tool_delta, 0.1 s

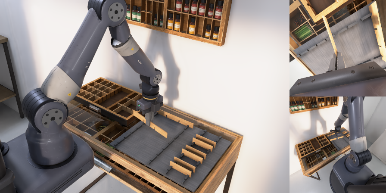R 38 714 987, 1 100 -1, 76 0 66, 3. Base. Camera 780, 1 51 86, 100 -3 0

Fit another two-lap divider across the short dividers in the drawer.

R523508499500500518497 B500500500
